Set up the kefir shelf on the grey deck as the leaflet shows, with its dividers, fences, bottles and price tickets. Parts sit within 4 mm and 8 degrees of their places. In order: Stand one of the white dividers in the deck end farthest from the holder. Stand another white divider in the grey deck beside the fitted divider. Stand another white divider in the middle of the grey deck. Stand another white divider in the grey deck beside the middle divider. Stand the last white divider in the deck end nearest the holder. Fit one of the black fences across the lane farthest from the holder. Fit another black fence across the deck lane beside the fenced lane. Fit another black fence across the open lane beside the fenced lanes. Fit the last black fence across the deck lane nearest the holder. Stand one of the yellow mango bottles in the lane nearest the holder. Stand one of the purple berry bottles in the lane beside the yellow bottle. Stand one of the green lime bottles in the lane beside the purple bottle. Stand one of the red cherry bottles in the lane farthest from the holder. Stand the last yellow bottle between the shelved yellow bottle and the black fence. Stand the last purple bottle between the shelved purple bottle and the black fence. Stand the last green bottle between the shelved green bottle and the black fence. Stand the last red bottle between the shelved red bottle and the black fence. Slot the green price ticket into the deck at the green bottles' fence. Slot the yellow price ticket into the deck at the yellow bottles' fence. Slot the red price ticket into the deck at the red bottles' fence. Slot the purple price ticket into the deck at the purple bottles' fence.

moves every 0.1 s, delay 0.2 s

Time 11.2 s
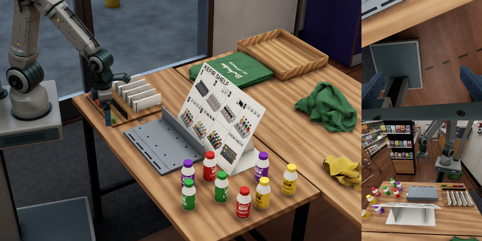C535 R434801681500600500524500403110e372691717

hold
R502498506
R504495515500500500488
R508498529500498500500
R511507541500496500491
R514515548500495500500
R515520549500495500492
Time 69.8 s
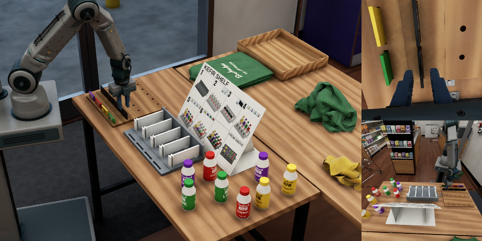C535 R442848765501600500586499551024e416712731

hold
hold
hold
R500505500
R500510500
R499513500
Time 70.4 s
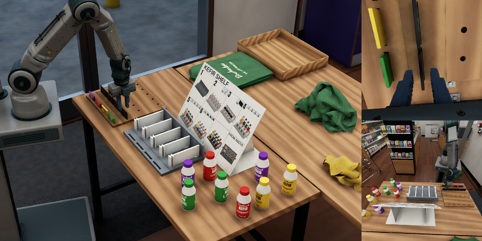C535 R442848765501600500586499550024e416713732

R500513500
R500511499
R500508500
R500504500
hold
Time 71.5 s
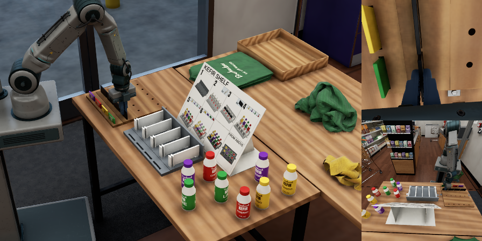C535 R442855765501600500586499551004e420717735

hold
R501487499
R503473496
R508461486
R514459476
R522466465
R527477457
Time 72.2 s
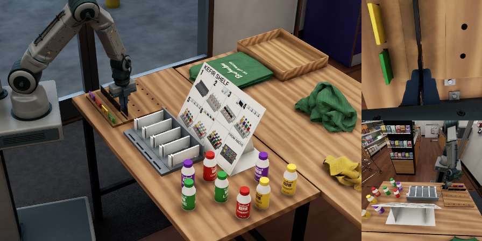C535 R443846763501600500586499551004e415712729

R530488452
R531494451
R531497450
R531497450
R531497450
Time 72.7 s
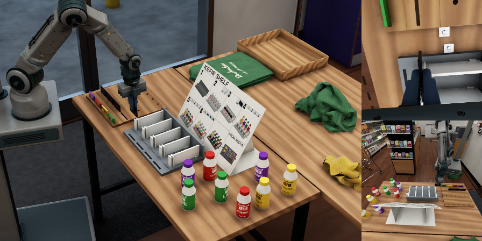C535 R456835741500600500586500551004e409709710

R531497451
R531497451
R531496450
R531497450
R531498450
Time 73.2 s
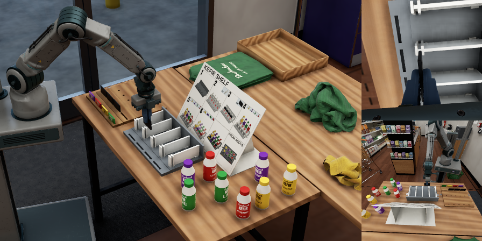C535 R472833716500600500586500551004e411715696

R531502451
R528506455
R521513466
R513517480
R506513492
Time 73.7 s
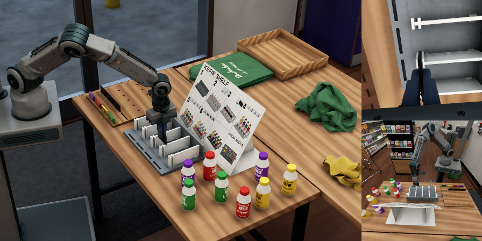C535 R486833690500600501586500551004e414725684

R502505498
hold
hold
hold
R499500499
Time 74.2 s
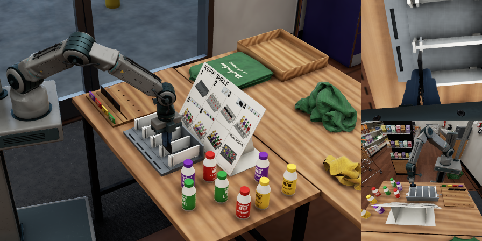C535 R490838685500600500586500551004e417731681

R497501498
R498504498
R499507499
R500506500
hold
hold
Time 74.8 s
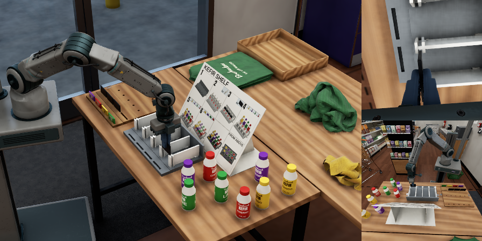C535 R489839684500600500586500551004e417731681

R500508500
R500518500
R500525500
R500524501
R500519500
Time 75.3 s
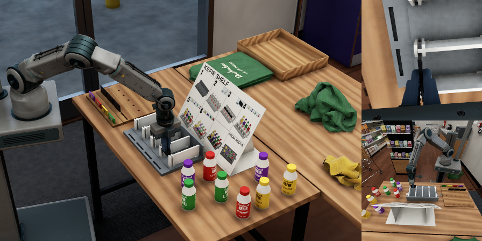C535 R489845684500600500586500551004e419733681

R500513500
R500506500
hold
hold
R500501500500501500516
hold
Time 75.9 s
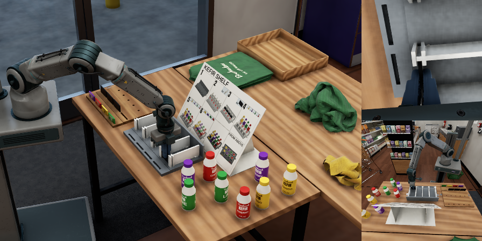C535 R489852684500600500586500551004e422738680

R500501500
hold
hold
hold
R499487502
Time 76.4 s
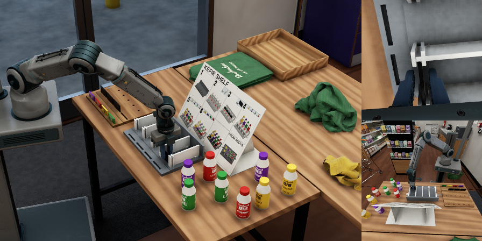C535 R489852684500600500586500550020e422738680

R497474505
R491464514
R484464525
R478474536e485470515
R473486545e489475518
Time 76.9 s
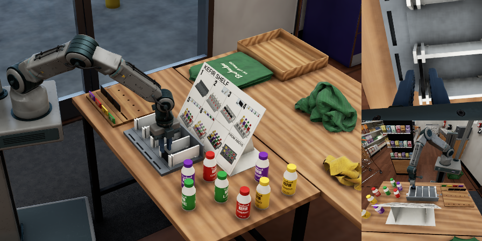C535 R488844687501600500586499550020e418732682

R471498548
R471502549500499501503
R471504548
R471505548
R470505548
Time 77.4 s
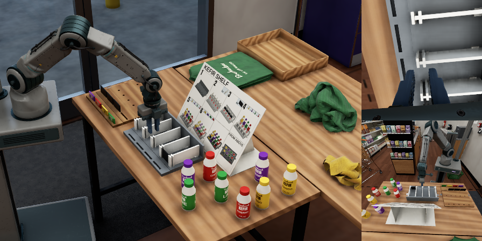C535 R475837709500600500586500551023e413719692

R470505548
R470505548
R471505548
R471505548
R470505548
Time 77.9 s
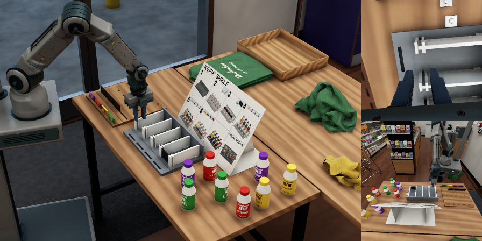C535 R460840733500600500586500551023e413713707

R470505548
R471504548501500500503
R471506547
R471509546
R473516544
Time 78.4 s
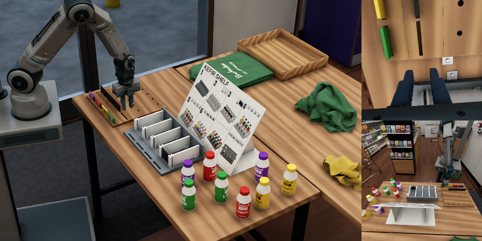C535 R446842758500600500586500551025e413710724

R476522539
R484526527
R491524514500500500500
R497515504
hold
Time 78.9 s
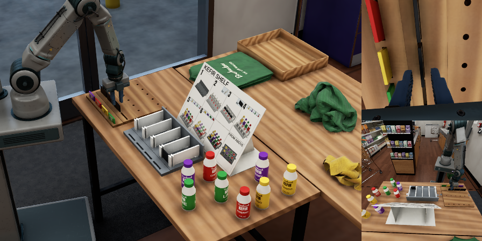C535 R434851779500600501586499551026e415714745

R500500500
hold
R500500500500500500474
hold
hold
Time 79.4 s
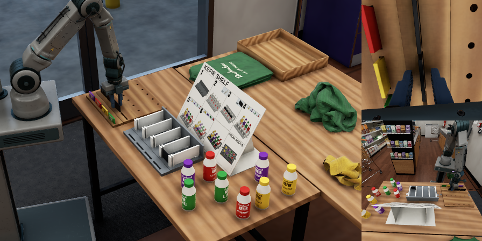C535 R433855780500600501586499551026e416716748

hold
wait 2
R501486499
R503472496
R508459487
R513457477
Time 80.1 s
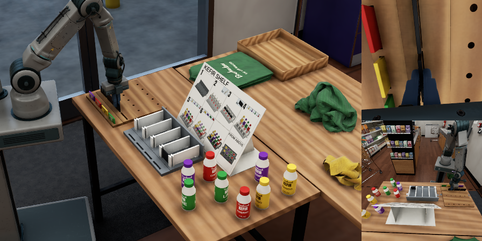C535 R433854780500600500586500551004e416715747

R521463466
R526475457
R530486451
R531492450
R531495450
